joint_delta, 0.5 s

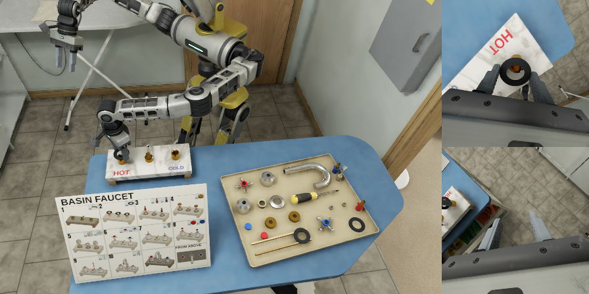R joints 139 65 -124 103 -79 70 21, 498 -318 297, 46 12 -88, 24 -97 0, 52. L joints 92 4 -97 51 -84 86 41, 558 26 117, 0 0 -100, -11 -99 0, 57. Torso joints 435. Base. Camera 922 748 1040, -52 -38 -76, -63 77 5

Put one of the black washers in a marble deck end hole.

L475483489466488479485490 B500500500
